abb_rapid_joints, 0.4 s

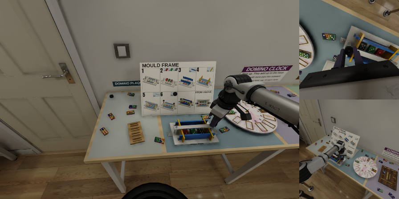R joints 88 112 -94 107 -70 80 152, 637 -266 925, 0 0 -100, -70 72 0, 24. Torso joints 587. Base. Head 6 41. Camera 253 9 1386, 75 8 -66, 10 -99 0
MoveAbsJ [88.2,111.9,-94.2,107.1,-70.1,80.1,152.0], vmax, fine, tool0;
g_MoveTo 24.3;
Set_torso [586.6];
Set_base [0.0,0.0,0.0];
Set_head [5.8,41.4];

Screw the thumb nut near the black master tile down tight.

MoveAbsJ [88.3,112.5,-94.9,107.2,-69.8,78.7,158.7], vmax, fine, tool0;
g_MoveTo 18.2;
